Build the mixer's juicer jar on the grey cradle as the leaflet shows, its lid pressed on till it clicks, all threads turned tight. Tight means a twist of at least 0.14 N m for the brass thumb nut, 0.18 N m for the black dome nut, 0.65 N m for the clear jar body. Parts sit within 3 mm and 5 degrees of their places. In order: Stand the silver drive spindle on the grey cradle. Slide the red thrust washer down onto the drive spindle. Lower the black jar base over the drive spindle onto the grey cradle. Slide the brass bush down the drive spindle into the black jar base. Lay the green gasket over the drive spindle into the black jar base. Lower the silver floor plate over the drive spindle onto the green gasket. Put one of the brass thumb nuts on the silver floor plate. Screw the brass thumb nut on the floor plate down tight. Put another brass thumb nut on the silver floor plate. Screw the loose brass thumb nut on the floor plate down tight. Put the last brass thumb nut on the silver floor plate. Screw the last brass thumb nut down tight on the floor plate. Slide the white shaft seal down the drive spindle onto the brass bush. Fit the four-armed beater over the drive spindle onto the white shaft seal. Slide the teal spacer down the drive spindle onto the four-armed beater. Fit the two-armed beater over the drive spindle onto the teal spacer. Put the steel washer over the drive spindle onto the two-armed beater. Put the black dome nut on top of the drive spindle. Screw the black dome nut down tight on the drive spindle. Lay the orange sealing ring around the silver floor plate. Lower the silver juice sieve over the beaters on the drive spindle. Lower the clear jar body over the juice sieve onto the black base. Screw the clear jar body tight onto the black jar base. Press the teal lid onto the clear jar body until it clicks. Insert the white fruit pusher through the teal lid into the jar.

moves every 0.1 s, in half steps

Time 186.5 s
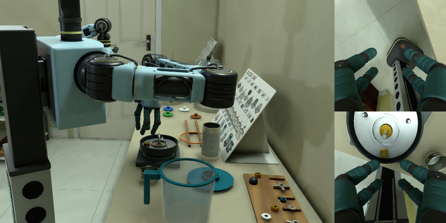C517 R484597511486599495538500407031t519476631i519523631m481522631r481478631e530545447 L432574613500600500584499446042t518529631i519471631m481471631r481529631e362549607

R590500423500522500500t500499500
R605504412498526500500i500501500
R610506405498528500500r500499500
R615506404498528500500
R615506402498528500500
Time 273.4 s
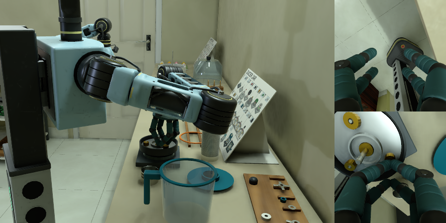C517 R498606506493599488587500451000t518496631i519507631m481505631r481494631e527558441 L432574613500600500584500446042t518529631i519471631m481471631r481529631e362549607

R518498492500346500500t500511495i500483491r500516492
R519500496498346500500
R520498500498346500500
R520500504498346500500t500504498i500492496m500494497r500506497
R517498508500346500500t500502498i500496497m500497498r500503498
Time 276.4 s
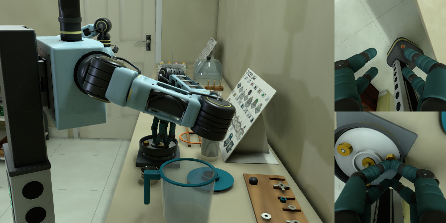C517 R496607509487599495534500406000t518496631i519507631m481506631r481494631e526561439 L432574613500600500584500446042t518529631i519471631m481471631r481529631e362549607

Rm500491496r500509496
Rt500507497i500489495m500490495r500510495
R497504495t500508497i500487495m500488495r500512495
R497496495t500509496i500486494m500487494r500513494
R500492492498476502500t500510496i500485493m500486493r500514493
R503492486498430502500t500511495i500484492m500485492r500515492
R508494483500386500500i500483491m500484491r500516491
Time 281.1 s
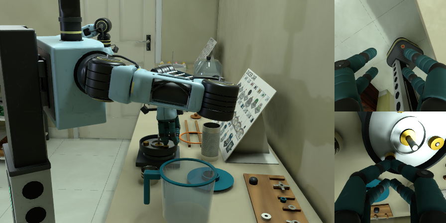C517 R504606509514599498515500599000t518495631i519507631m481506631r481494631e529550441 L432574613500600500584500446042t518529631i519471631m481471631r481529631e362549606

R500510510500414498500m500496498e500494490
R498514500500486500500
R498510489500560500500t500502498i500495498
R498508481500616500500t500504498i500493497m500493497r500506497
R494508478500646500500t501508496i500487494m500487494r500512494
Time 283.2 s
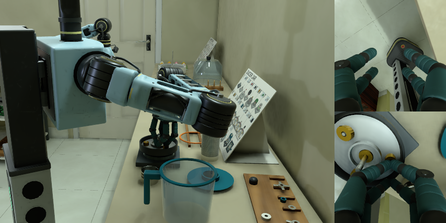C517 R497607507489599491564500423000t518496631i519506631m481505631r481494631e527560440 L432574613500600500584500446042t518529631i519471631m481471631r481529631e362549607

R499494494500494502500
R504492491500452502500
R511494488498404500500
R515496489498366500500
R518498492498350500500
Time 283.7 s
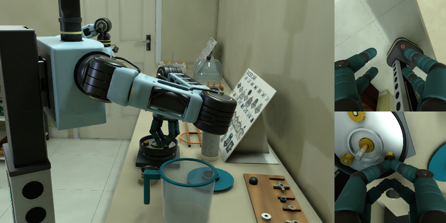C517 R499606506495599486593500465000t518496631i519507631m481505631r481494631e527558441 L432574613500600500584500446042t518529631i519471631m481471631r481529631e362549607

R519498496500344500500
R521500498500342500500e505476507
R520500504500340500500e505474503
R519500508500340500500t501508496i500486494m500488494r500512494
R516498512500340500500t500502499i500495498m500497498r500504498
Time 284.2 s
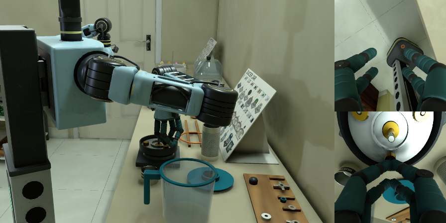C517 R503606507510599490573500568000t518496631i519507631m481505631r481494631e528554443 L432574613500600500584500446042t518529631i519471631m481471631r481529631e362549607

R513498515500342500500r500503498
R506498518500342500500i500495497
R503500517500348498500
R499506512500390498500t500502498i500496497
R499512504500446498500
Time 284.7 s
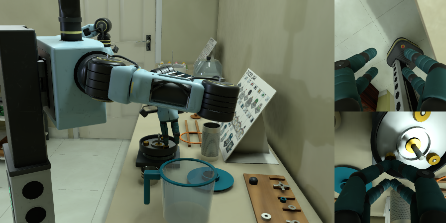C517 R504607510515599503484500599000t518495631i519507631m481506631r481493631e529551440 L432574613500600500584500446042t518529631i519471631m481471631r481529631e362549607

R499512494500524500500i500496498
R499508485500590500500m500497498
R496506481500634500500t501506498i500490496m500491496r500509496
R492506478500654500500t501510495i500484492m500485492r500515492
R488506479500660500500t501511495r500515492
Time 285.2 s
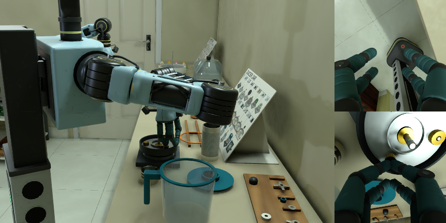C517 R504607508513599495539500592000t518495630i519506630m481506630r481494630e528553441 L432574613500600500584500446042t518529631i519471631m481471631r481529631e362549607

R485506483500662500500i500484493m500485493
R483506486498662500500r500515493
R480506490498662500500
R479506493498662500500
R478506497498662500500t500512495m500484492r500516492
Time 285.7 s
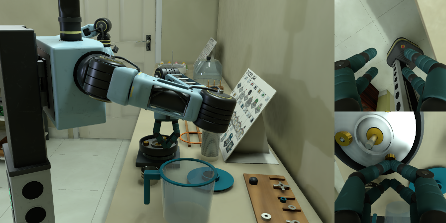C517 R500607505499599486600500494000t518495630i519505630m481505630r481494630e528558442 L432574613500600500584500446042t518529631i519471631m481471631r481529631e362549607

R479506504498662500500e494516489
R480504506498654500500
R487498505498612502500t501511495i500484492
R494492501498558502500
R503492495500478502500
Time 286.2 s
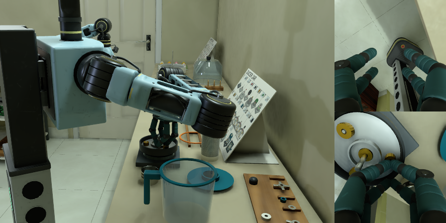C517 R497607507489599490567500426000t519495630i519506630m481505630r481494630e527560440 L432574613500600500584500446042t518529631i519471631m481471631r481529631e362549607

R508494490500412500500t500511495
R515496489500368500500e511468515
R519498490500350500500e511460517
R522498494500344500500i500483492e510462512
R521498498500342500500e506470509
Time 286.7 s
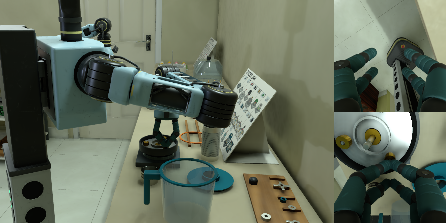C517 R501606505501599486600500507000t518496630i519506631m481505630r481494630e528555442 L432574613500600500584500446042t518529631i519471631m481471631r481529631e362549607

R520498504500340500500
R519498508500340498500t500505498i500492497m500493497r500507497
R514500511500340498500t500503499i500495498m500497498r500503498
R511500515500342500500t500503499i500496498
R506500518498342500500
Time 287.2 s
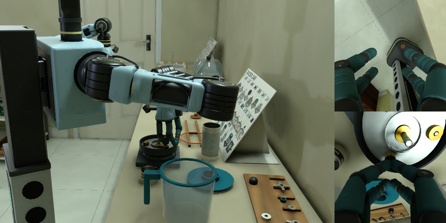C517 R504606508514599495537500593000t518495631i519507631m481506630r481493630e529551442 L432574613500600500584500446042t518529631i519471631m481471631r481529631e362549607

R504500519498348500500t500503498
R501506513500390498500
R499512504500446498500t500502499
R499512494500524500500
R499508485500590500500i500496498
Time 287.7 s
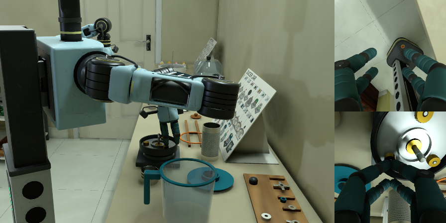C517 R505607510515599501491500600000t518494631i519507631m481506630r481493630e529549440 L432574613500600500584500446042t518529631i519471631m481471631r481529631e362549607

R496508479500634500500t500506497i500490496m500491496r500509496
R493508476500652500500t501511495i500484492m500485493r500515493
R488508479500660500500r500516492
R484506480500662500500
R481506484498662500500m500485492
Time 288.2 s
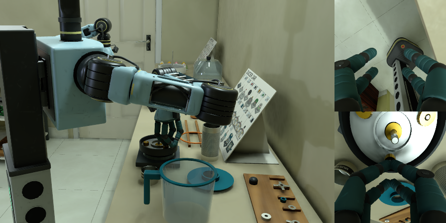C517 R502607506508599489582500558000t518495630i519506630m481505630r481495630e529553442 L432574613500600500584500446042t518529631i519471631m481471631r481529631e362549607

R480506488498662500500i500484492
R479506493498662500500t500511495e497514495
R478506497498662500500e496514491
R479506502498662500500
R480506506498654502500
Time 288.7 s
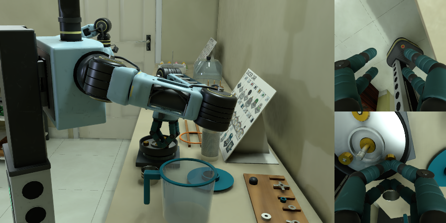C517 R498607506495599487593500462000t518496630i519506630m481505630r481495630e528557441 L432574613500600500584499446042t518529631i519471631m481471631r481529631e362549607

R487506505498614502500
R492506500498566502500
hold
hold
hold
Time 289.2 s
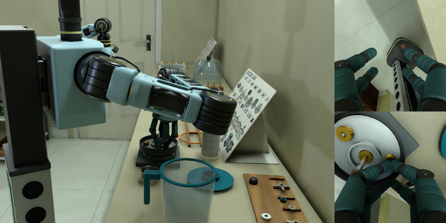C517 R497607507489599491564500423000t518496630i519506630m481505630r481495630e527558439 L432574613500600500584500446042t518529631i519471631m481471631r481529631e362549607

hold
R497500495
R499494496498494502500
R504492493498460502500
R508494490500418500500i500483492
R513496488500386500500
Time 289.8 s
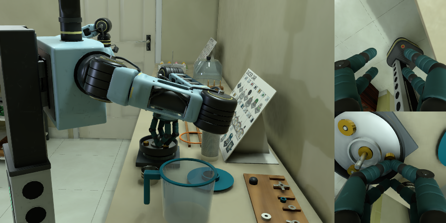C517 R497607507490599489572500430000t518496630i519506630m481505630r481495630e527558440 L432574613500600500584500446042t518529631i519471631m481471631r481529631e362549607

R515498489500370500500
R516498493500366500500
R517500496500364500500
R518500500500364500500
R518500504500364500500t500509497i500487494m500488495r500512495
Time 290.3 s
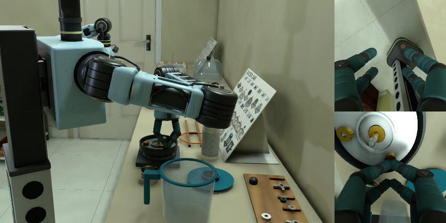C517 R501606505502599486599500513000t518496630i519506631m481505630r481495630e528555442 L432574613500600500584500446042t518529631i519471631m481471631r481529631e362549607

R515498507498362500500t500503499i500495498m500496499r500504499
R514498511500362500500t500502499i500496498m500497499r500503499
R512498513500364498500
R507500514500364500500
R505500515500364498500
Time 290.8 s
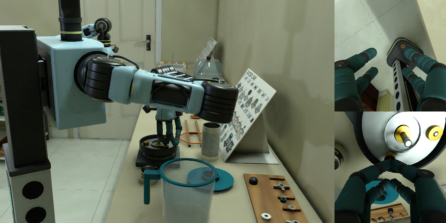C517 R504606508514599495538500593000t518495631i519507631m481506631r481493631e529552442 L432574613500600500584500446042t518529631i519471631m481471631r481529631e362549607

R501500515500370500500
R500506510500406500500t500502499
R499512504500454500500i500496498
R499512494500526500500
R499508485500588500500t500504498i500494497m500494497r500506497
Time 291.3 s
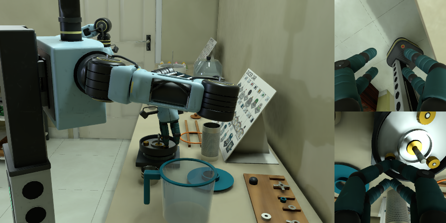C517 R504607510515599502485500599000t518494631i519507631m481506631r481493631e529551440 L432574613500600500584500446042t518529631i519471631m481471631r481529631e362549607

R496508481500630500500t501508496i500488494m500488494r500512494
R492508478500648500500t501511495i500484492m500484492r500516492
R490508479500656498500e499516512
R485508483500658498500e498518510
R483506486498658498500
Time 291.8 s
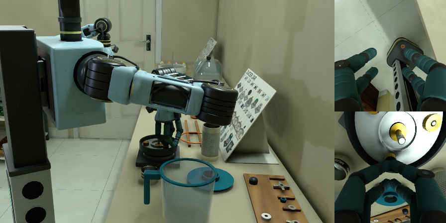C517 R503607506510599490572500569000t518495630i519506630m481505630r481494630e528554442 L432574613500600500584500446042t518529631i519471631m481471631r481529631e362549607

R480506490498658500500i500484492
R479506493498658500500t501511495r500516492
R478506497498658500500
R479508502498658500500
R482508506500658500500
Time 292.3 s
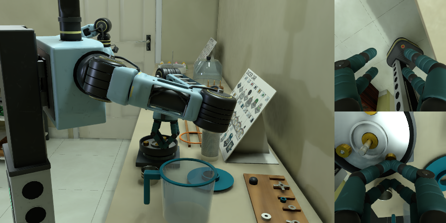C517 R498607506495599487595500468000t518495630i519506630m481505630r481495630e527558441 L432574613500600500584500446042t518529631i519471631m481471631r481529631e362549607

R483506511500658500500
R487506512498650502500
R492500509498610502500
R495494503498554502500i500483493
R501492494500478502500
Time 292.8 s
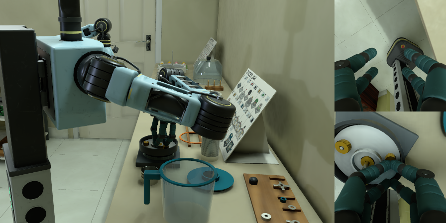C517 R496607508487599495537500407000t519496630i519506630m481505630r481495630e526561438 L432574613500600500584500446042t518529631i519471631m481471631r481529631e362549607

R505492487500414500500
R512496484500374500500t500511495
R514498484498356500500
R517498487500348500500
R519500490500346500500
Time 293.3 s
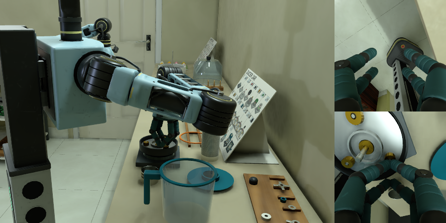C517 R498606506494599487592500460000t519495631i519506631m481505630r481495630e527559441 L432574613500600500584500446042t518529631i519471631m481471631r481529631e362549607

R519500496500346500500
R520500500498346500500i500484491r500515492
R520498504498346500500t500505498i500493496m500494497r500506497
R519498508500344500500t500503499i500496498m500497499r500503499
R514498513500344500500t500502499i500496498e506472493
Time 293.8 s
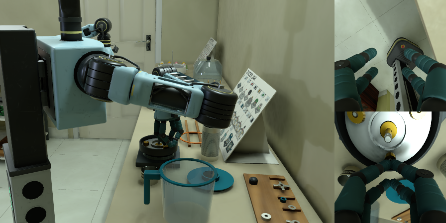C517 R503606506509599488578500562000t518495631i519507631m481506631r481494631e528555443 L432574613500600500584500446042t518529631i519471631m481471631r481529631e362549607

R511500515500346500500i500496498m500497498r500503498
R506500518500346500500
R503500517500354500500
R499506512500392500500
R499512504500448498500i500496498
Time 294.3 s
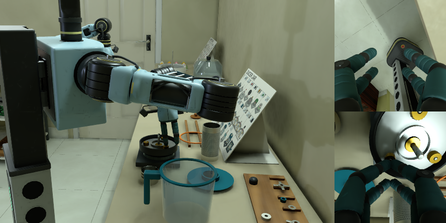C517 R504607510514599502488500599000t518494631i519507631m481506630r481493630e529551440 L432574613500600500584500446042t518529631i519471631m481471631r481529631e362549607

R499512494500526498500
R499508485500590500500t500504498i500493497m500494498r500506498
R496508479500634500500t500508496i500487494m500488494r500512494
R492508478500652500500t501511495i500484492m500485492r500516492
R488508479500660500500
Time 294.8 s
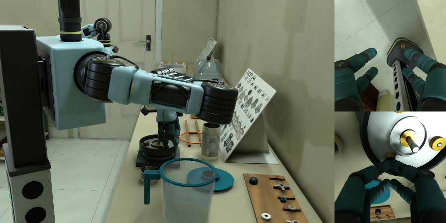C517 R504607508514599496528500596000t518495630i519506630m481506630r481494630e529553441 L432574613500600500584500446042t518529631i519471631m481471631r481529631e362549607

R486508481500662500500i500484493m500485493r500515493
R483506484498662500500
R480506488498662500500t500509496i500486494m500487494r500513494
R479506493498662500500t500507498i500491497m500492497r500508497
R478508497498662500500
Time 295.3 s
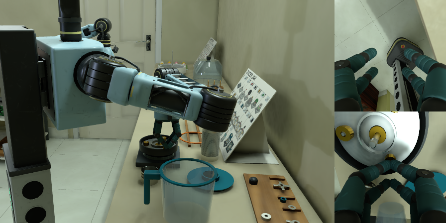C517 R500607506501599486600500506000t518495630i519506630m481506630r481494630e528558442 L432574613500600500584500446042t518529631i519471631m481471631r481529631e362549607

R479508502498662500500i500490496m500491496r500509496
R480508506498656502500t501508497i500489495m500489495r500511495
R487508503498614502500i500487494m500488494r500512494
R492508500498566502500t501509496i500486494m500487494r500513494
Rt500510495i500485493m500486493r500514493
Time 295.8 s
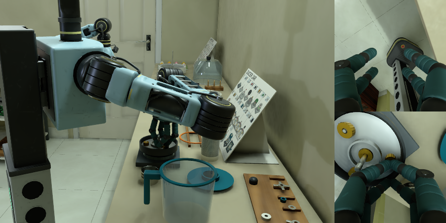C517 R497607507490599491567501425000t518496631i519506631m481506631r481494631e526561439 L432574613500600500584500446042t518529631i519471631m481471631r481529631e362549607

Rt500511495i500483492m500484492r500516492
hold
hold
R499500496
R499494496498494502500
R504492491498452502500
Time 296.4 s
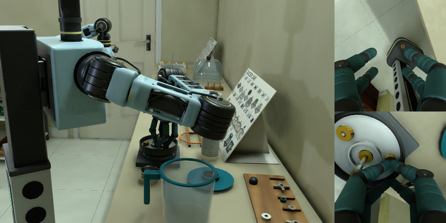C517 R497607507489599491564500423000t518496631i519506631m481505630r481494631e526561439 L432574613500600500584500446042t518529631i519471631m481471631r481529631e362549607

R509494488498404502500
R515496489498366500500e510466519
R518498492500350500500e513452515
R522498494500344500500
R521500498500342500500
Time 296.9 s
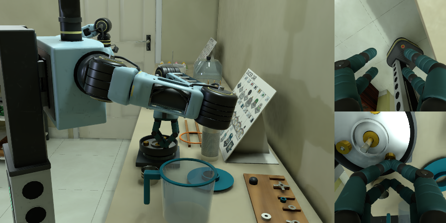C517 R500607505500599486600500497000t518496631i519506631m481505631r481494631e528555442 L432574613500600500584500446042t518529631i519471631m481471631r481529631e362549607

R520498504498340500500
R519498508498340500500t500509496i500487494m500488494r500512494
R516500512500342500500t500503499i500495498m500497499r500504499
R511500515500342500500t500502499i500496498r500503499
R506500518500342500500m500497498r500503498
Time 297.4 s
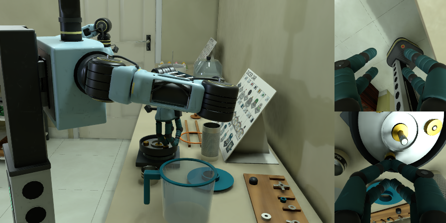C517 R504607508513599493547500588000t518495631i519507631m481506631r481494631e529551442 L432574613500600500584500446042t518529631i519471631m481471631r481529631e362549607

R502500519500348500500
R501506513500390500500
R499512504500446500500
R499512494500524498500t500502498
R499508485500590500500t500504498i500493497m500494498r500506498
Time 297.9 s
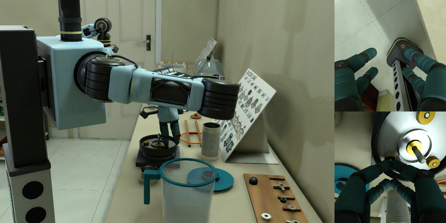C517 R504607510515599502486500599000t518495631i519507631m481506630r481493630e529550440 L432574613500600500584500446042t518529631i519471631m481471631r481529631e362549607

R496508479500634500500t500509496i500487494m500488494r500512494
R495508476500654500500t501511495i500484492m500484492r500516492
R490508479500660498500
R485508483498662498500t501511495
R481508486498662500500e496520507
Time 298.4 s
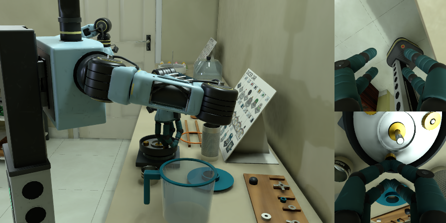C517 R503607506509599489575500566000t518495630i519506630m481505630r481494630e529554442 L432574613500600500584500446042t518529631i519471631m481471631r481529631e362549607

R480506490498662500500i500484493
R478508495498662500500
R478508499498662500500
R481508502498664500500
R483506504498656500500t501512495
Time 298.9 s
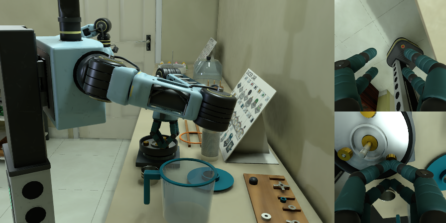C517 R498607506494599487593500462000t518495630i519505630m481505630r481494630e528557441 L432574613500600500584499446042t518529631i519471631m481471631r481529631e362549607

R489500504498614502500
R494494499498558502500m500485493
R503494495498486500500t500505497i500491495m500492496r500509496
R508494490498430500500t500494500i500504499m500505500r500496500
R510496490498392500500t500486500i500513500m500513501r500487501
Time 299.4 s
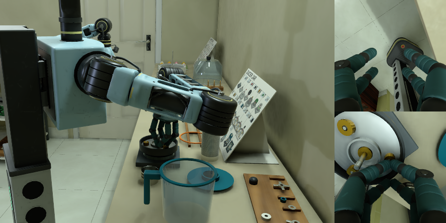C517 R497607506491599489576500435000t518494631i519506630m481507630r481494630e527558440 L433574613500600500584500446042t518529631i519471631m481471631r481529631e362549607

R512496490500374500500t500486501i500514501m500514501r500486501
R516498493500368500500i500511501
R517500496500368500500t500496500m500505500
R518500500500368500500
R518500502500368500500
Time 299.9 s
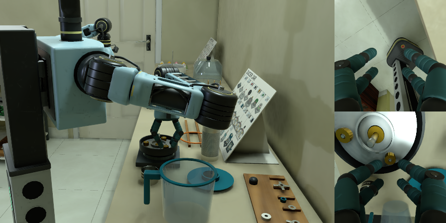C517 R501607505503599486598500519024t518480631i519520631m481520631r481480631e528556442 L432574613500600500584500446042t518529631i519471631m481471631r481529631e362549607

R515498505500366500500
R513500507500374500500
R509500506500408498500
hold
R502498500500480500500
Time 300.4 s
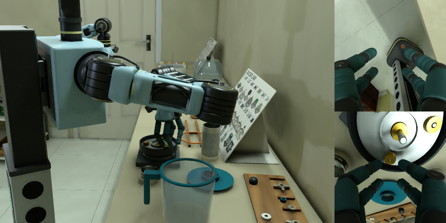C517 R504607507512599492558500581024t518480631i519520631m481520631r481480631e529553442 L432574613500600500584500446042t518529631i519471631m481471631r481529631e362549607

hold
R498500498500498500500
R498500498
hold
R498506498
